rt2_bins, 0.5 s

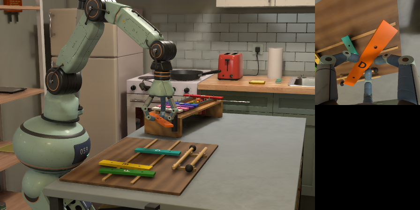R 474 -192 118, -3 -3 -100, 76 65 -4, 34, tips 0 -29 133, 20 13 131, -19 13 131. Base. Camera 987 -1745 483, -31 93 -19, 95 32 -1

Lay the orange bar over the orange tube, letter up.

0 129 194 136 127 127 55 220 128 128 128 128 128 128 128 128 128 128 128 128
